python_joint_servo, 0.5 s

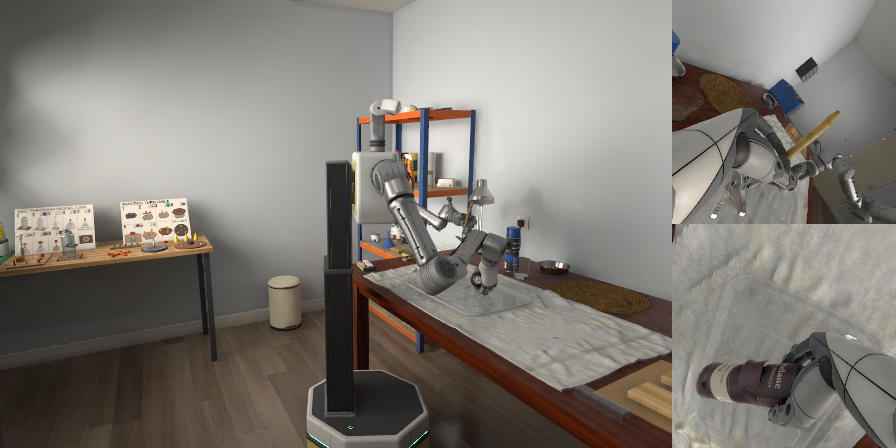R joints 14 39 -36 123 60 -81 132, 461 -101 101, -13 91 -39, 15 -37 -92, 54, tips 13 16 133, 25 87 135, 7 85 135, -10 81 131. L joints 22 70 -57 105 -7 39 149, 484 182 277, -40 -91 -9, -91 40 10, 0, tips 19 -44 120, 19 -65 123, 7 -48 68, -11 -46 60. Torso joints 792. Base. Camera -145 -1745 660, 1 98 -19, 100 -2 -2
right.servo_j([0.241, 0.685, -0.620, 2.142, 1.052, -1.413, 2.297])
right.gripper.move(0.054)
right.move_thumb(0.013, 0.016, 0.133)
right.move_index(0.025, 0.087, 0.135)
right.move_middle(0.007, 0.085, 0.135)
right.move_ring(-0.010, 0.081, 0.131)
left.servo_j([0.389, 1.213, -0.989, 1.828, -0.114, 0.673, 2.593])
left.gripper.move(0.000)
left.move_thumb(0.019, -0.044, 0.120)
left.move_index(0.019, -0.065, 0.123)
left.move_middle(0.007, -0.048, 0.068)
left.move_ring(-0.011, -0.046, 0.060)
torso.move(0.792)
base.move(0.000, 0.000, 0.000)

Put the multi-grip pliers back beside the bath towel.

right.servo_j([0.199, 0.703, -0.758, 2.270, 0.588, -1.460, 2.364])
right.gripper.move(0.040)
right.move_thumb(0.013, 0.067, 0.114)
right.move_index(0.022, 0.054, 0.127)
right.move_middle(0.007, 0.071, 0.132)
right.move_ring(-0.010, 0.076, 0.130)
left.servo_j([0.634, 1.191, -1.203, 1.625, -0.280, 1.070, 2.665])
left.move_thumb(0.021, -0.072, 0.105)
left.move_index(0.026, -0.033, 0.101)
left.move_ring(-0.011, -0.045, 0.061)
